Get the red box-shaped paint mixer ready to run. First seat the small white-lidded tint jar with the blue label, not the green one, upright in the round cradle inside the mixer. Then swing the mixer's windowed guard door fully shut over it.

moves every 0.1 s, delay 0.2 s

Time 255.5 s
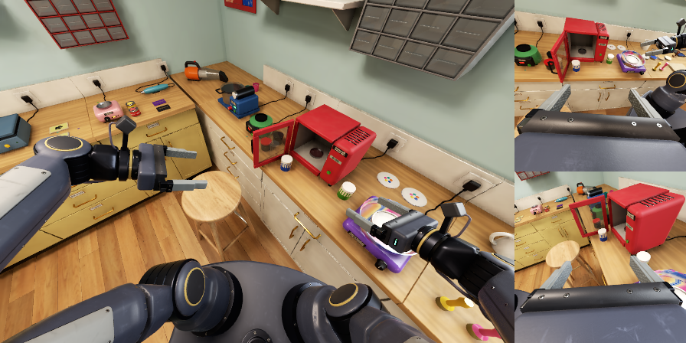C550 R570606305463544582593511536110e543534216 L459584319581549534543491410110e425540223

hold
R499502508498500498500
R496505521494500495500
R494510534490500493500
R493516543488500492500
R491521547488502493500
R489524547489504494500
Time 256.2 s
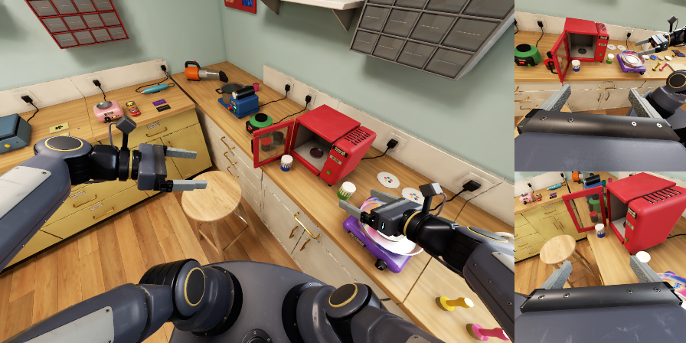C550 R567612320468559574593506535110e551533220 L459584319581549534543491410110e425540224

R488526545492505496500
R487528543494505498500
R487527537497506499500
R488522532500506500500
R487518528502505501500
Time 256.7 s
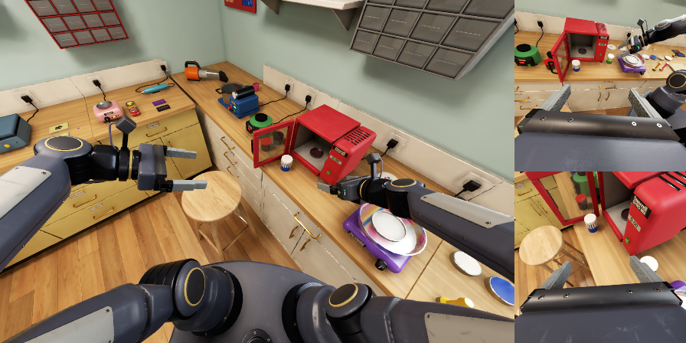C550 R561624339477569569596506527110e577535238 L459584319581549534543491410110e425540223

R484520530504504501500
R480525535507505501500e518517557
R478527539509506501500e519525566
R475526541512506502500e519535569
R475523540515505501500e516543568
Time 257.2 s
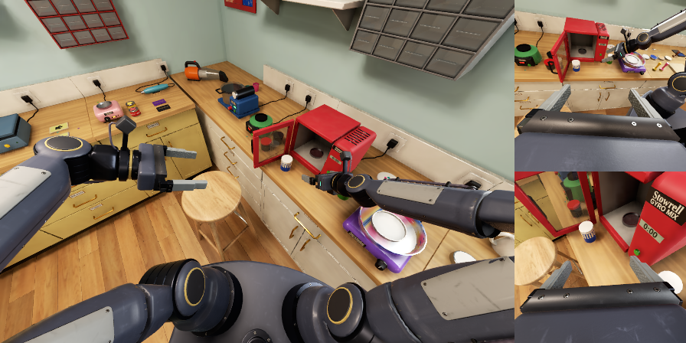C550 R552636357482562576598505519110e589544265 L459584319581549534543491410110e425540223

R473520540518504501500
R473517539519504500500
R474514536519503500500
R477510530517502500500
R484506522514501500500
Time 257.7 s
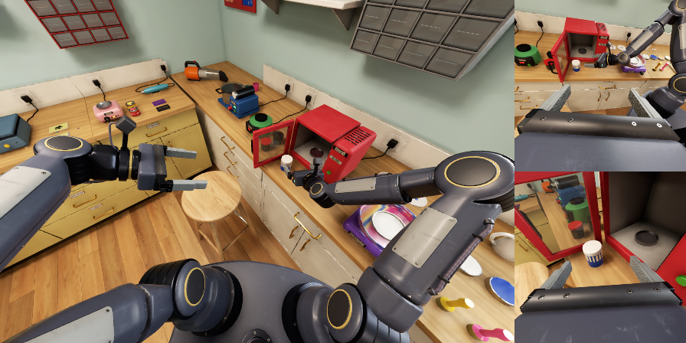C550 R538646377487537592599502513110e593568297 L459584319580549534543491410110e425540223

R490503513509501500500
R496501506505501500500
R499499501
hold
hold
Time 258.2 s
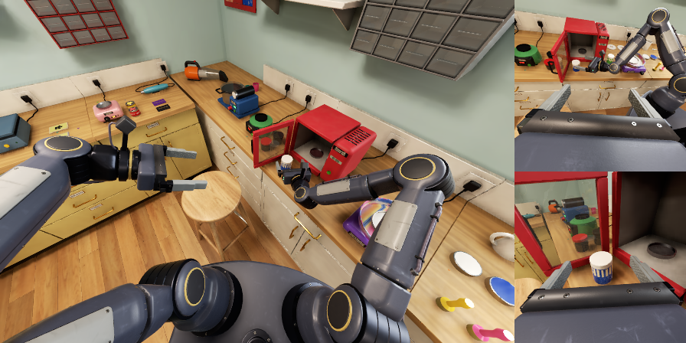C550 R533648384489523597599500511110e591579306 L459584319581549534543491410110e425540223

hold
hold
R501499498
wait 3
R499508507500500500467
R499517514
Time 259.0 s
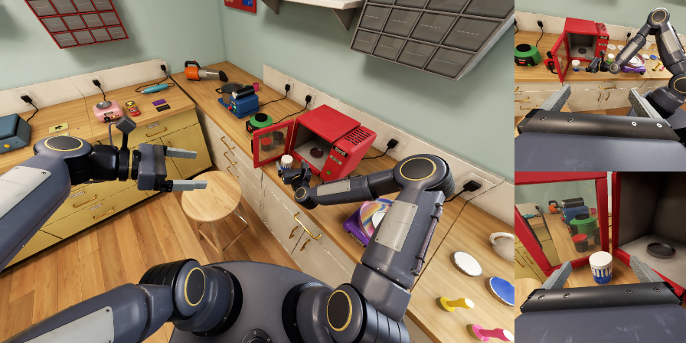C550 R534648384489523597599500511110e591579306 L459584319581549534543491410110e425540223

R498525522
R497526524e491524516
R497521523
R498512517
R499505510
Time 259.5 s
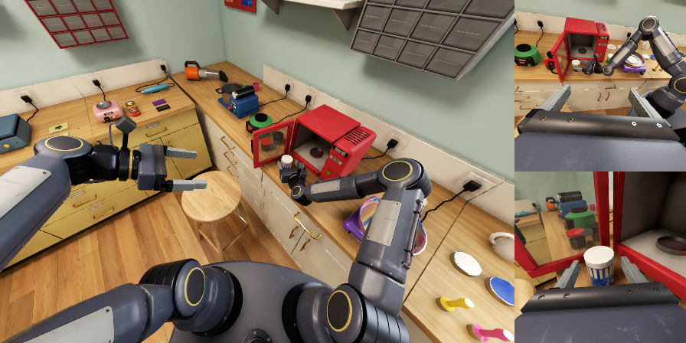C550 R533660395489523597599500512077e588590313 L459584319581549534543491410110e425540223

hold
hold
R500499499500500500460
R500499499500500500460
R500499499500500500460
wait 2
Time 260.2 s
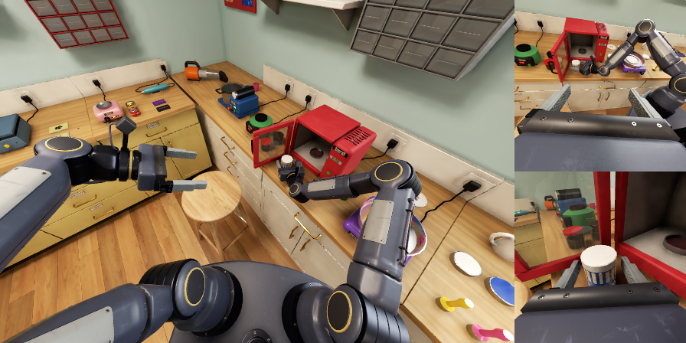C550 R532661397489523597599500511074e587592314 L459584319581549534543491410110e425540223

R501499499500500500460
R501499499500500500460
R500499499500500500490
R500499499500500500490
R500499499500500500490
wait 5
R500484499
R501470499500502500500
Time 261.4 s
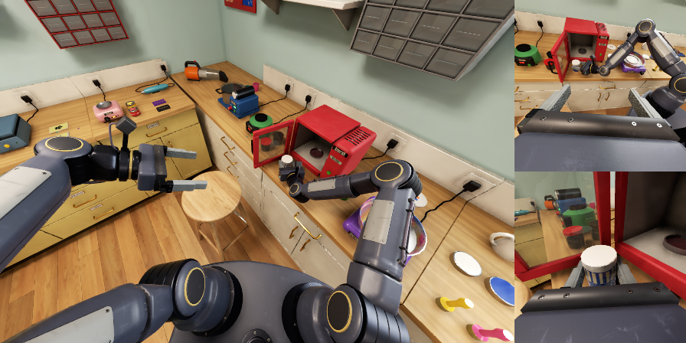C550 R532661397489524597599500512053e587592314 L459584319581549534543491410110e425540223

R503465498501508500500
R506471496501514500500
R508482494500518500500
R509489494500520500500
R509495494500520500500e476500510
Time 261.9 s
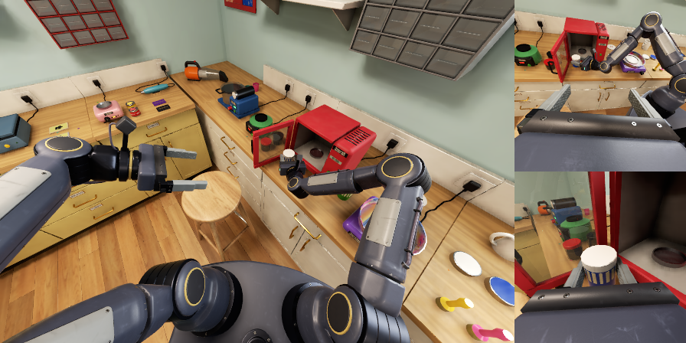C550 R534648397502523597600500498053e583581312 L459584319581549534543491410110e425540223

R509496494500520500500
R508496493500520500500
R508496492500519500500
R508496492500519500500
R508496492500520500500
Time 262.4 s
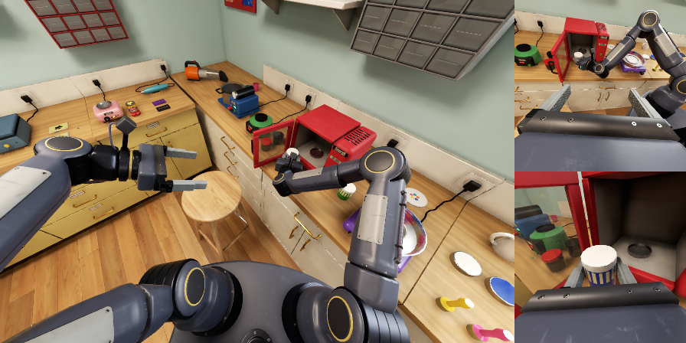C550 R539646394536524590593500463053e572582317 L459584319581549534543491410110e425540223

R508495492501520499500
R508495492501520499500
R508496491500520500500
R507496491500518500500
R506497493500514500500
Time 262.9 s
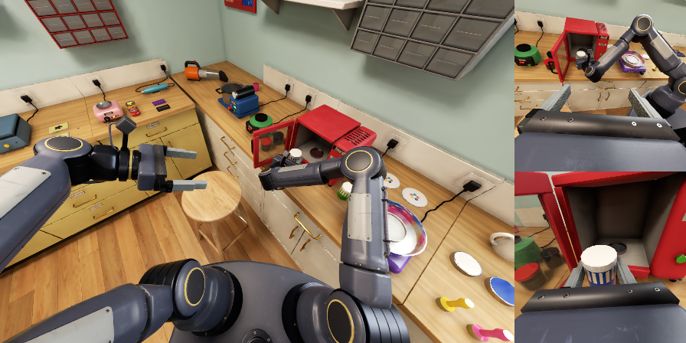C550 R543644390565523572574500433053e562587321 L459584319581549534543491410110e426540223

R504497495501511500500e487501502
R502498496
R501498498500502500500
hold
hold
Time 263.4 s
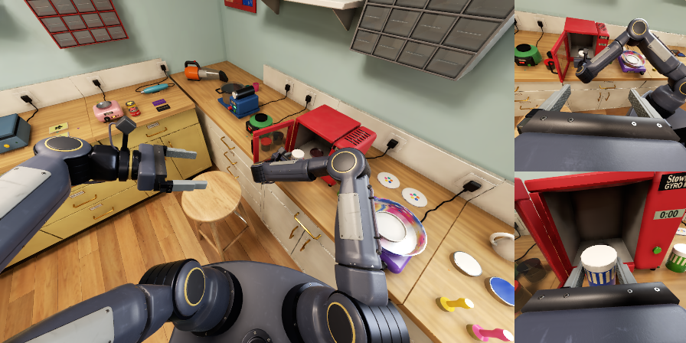C550 R545643387578523558560500420053e558588322 L459584319581549534543491410110e426540223

R512499508
R524500517
R534502523
R536502525
R538502526
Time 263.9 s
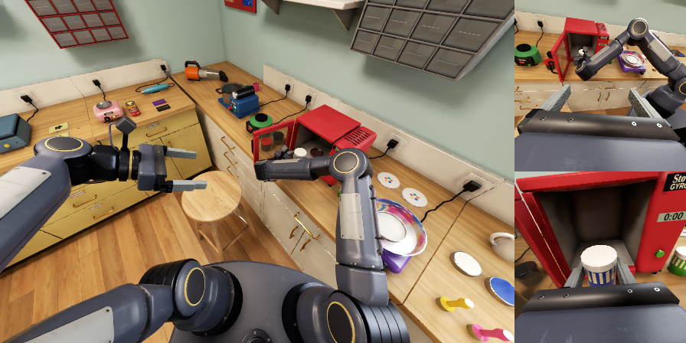C550 R551644392578524558559500420053e562589322 L459584319581549534543491410110e426540223

R538501527
R537502526
R537502525
R527505519
R517509512
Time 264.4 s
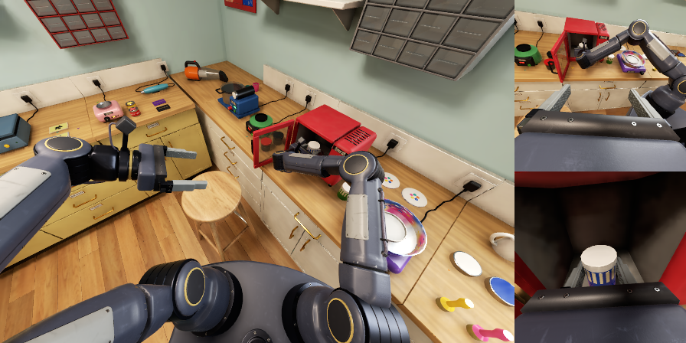C550 R571645406578523558559500419053e569592321 L459584319581549534543491410110e425540223

R508511506
R503510501
R500505499
hold
hold
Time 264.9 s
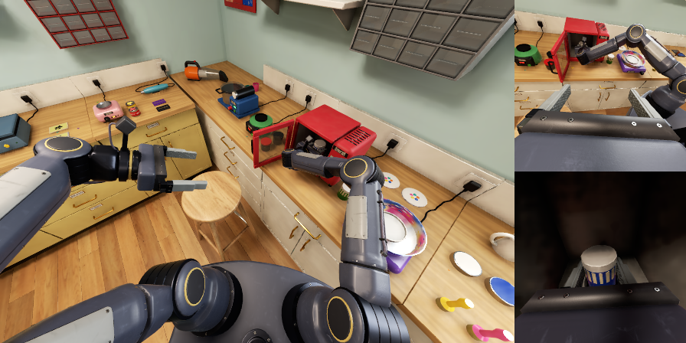C550 R577650411578523558560500420053e570596322 L459584318581549534543491410110e425540223

R500501499500500500529
hold
hold
hold
hold
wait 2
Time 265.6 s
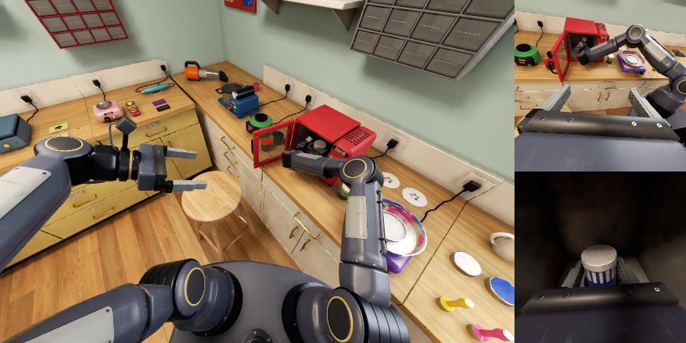C550 R577650411578523558560500420074e570596322 L459584319581549534543491410110e425540223

hold
R498499497
R488497490
R475495481
R463492472
